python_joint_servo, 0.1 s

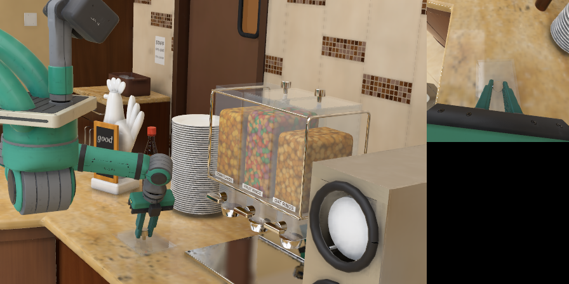R joints -127 86 101 110 -56 -91 -109, 109 621 36, -27 39 -88, 83 56 0, 27. Camera 646 -1270 825, -17 96 -24, 98 18 4
arm.servo_j([-2.224, 1.494, 1.755, 1.916, -0.972, -1.584, -1.908])
arm.gripper.move(0.027)

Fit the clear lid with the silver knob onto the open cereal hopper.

arm.servo_j([-2.225, 1.510, 1.726, 1.924, -0.997, -1.604, -1.900])
arm.gripper.move(0.000)
